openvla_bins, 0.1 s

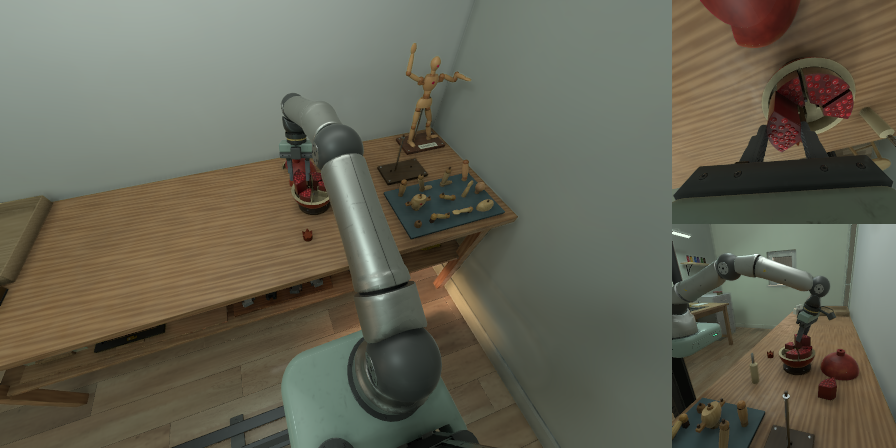R -127 -165 884, 0 83 55, 100 0 0, 45. Camera 736, 0 -61 -79

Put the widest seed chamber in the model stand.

128 130 131 128 128 128 80
